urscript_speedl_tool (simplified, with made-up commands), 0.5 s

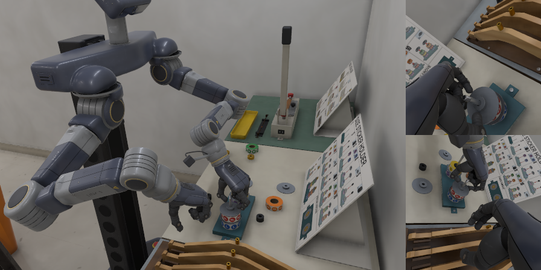R -60 531 592, -1 100 0, 80 1 60, 44, tips 15 18 124, 24 76 126, 6 77 126, -10 40 66, -22 39 59. L 59 615 742, 0 100 0, -74 0 67, 24, tips 15 -18 107, 17 -69 108, 6 -44 68, -10 -41 61, -21 -40 55. Base. Camera 697, -2 45 89, 100 5 0

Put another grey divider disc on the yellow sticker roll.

right: speedl(in_tool([0.000, 0.000, 0.000, 0.00, 0.00, 0.00]), a=5)
right: rq_move(139)
right: set_thumb([0.000, 0.000, 0.000])
right: set_index([0.000, 0.000, 0.000])
right: set_middle([0.000, 0.000, 0.000])
right: set_ring([0.000, 0.000, 0.000])
right: set_little([0.000, 0.000, 0.000])
left: speedl(in_tool([0.000, 0.015, -0.124, -0.01, 0.00, -0.01]), a=5)
left: rq_move(193)
left: set_thumb([0.001, -0.005, -0.001])
left: set_index([0.000, 0.000, 0.000])
left: set_middle([0.000, 0.000, 0.006])
left: set_ring([0.000, 0.001, 0.006])
left: set_little([-0.001, 0.000, 0.005])
set_base([0.000, 0.000, 0.000])
